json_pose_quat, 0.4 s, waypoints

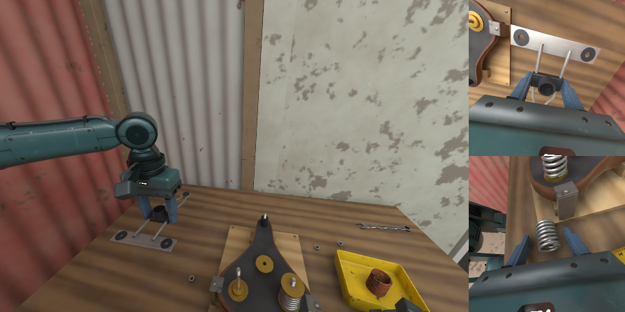R 279 -152 17, 6 81 -58, 100 -7 1, 66. L 384 245 182, 1 0 -100, -1 100 0, 56. Base. Camera 121 17 467, 90 17 -40, 18 -98 0
{"right": {"position": [0.279, -0.152, 0.017], "rotation": [0.312, -0.648, -0.608, -0.336], "gripper": 0.066}, "left": {"position": [0.384, 0.245, 0.182], "rotation": [0.005, -0.003, 1.000, -0.002], "gripper": 0.056}, "base": [0.000, 0.000, 0.000]}

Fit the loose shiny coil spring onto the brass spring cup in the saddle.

{"right": {"position": [0.278, -0.150, 0.015], "rotation": [0.312, -0.645, -0.610, -0.337], "gripper": 0.026}, "left": {"position": [0.384, 0.245, 0.183], "gripper": 0.046}}
